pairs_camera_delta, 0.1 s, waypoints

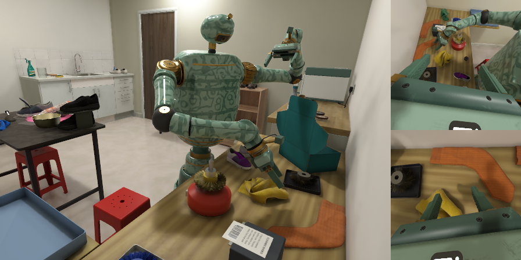R 298 174 792, 58 81 8, -28 29 -91, 67. L 381 -304 1016, -50 76 -42, -76 -16 63, 110. Base. Camera 527, 3 -95 -32

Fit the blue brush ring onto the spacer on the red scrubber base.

R: position x=-42 y=+6 z=-35 rotation rx=+0.0 ry=+0.8 rz=+0.4 | L: position x=+0 y=+0 z=-1 rotation rx=+0.0 ry=+0.0 rz=-0.1 | base forward=+0 left=+0 turn_left=+0.0
